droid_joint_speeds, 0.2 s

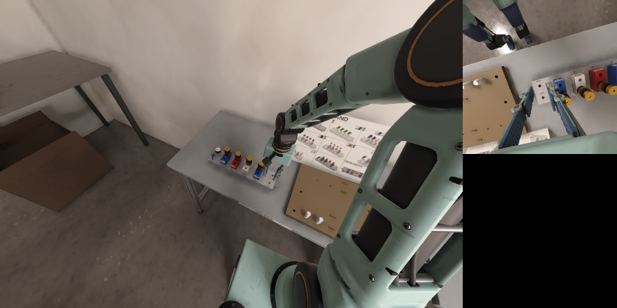R joints -11 20 14 123 -7 37 35, 392 155 124, 0 1 -100, 9 100 1, 33. Torso joints 436. Base. Head 24 50. Camera -9 166 694, 59 26 -77, 40 -92 0

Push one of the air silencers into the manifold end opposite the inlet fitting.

[0.49, -0.31, -0.06, 0.49, 0.12, -0.19, -0.61, 0.76, 0.000, 0.000, 0.000, 0.00, 0.00, 0.00]
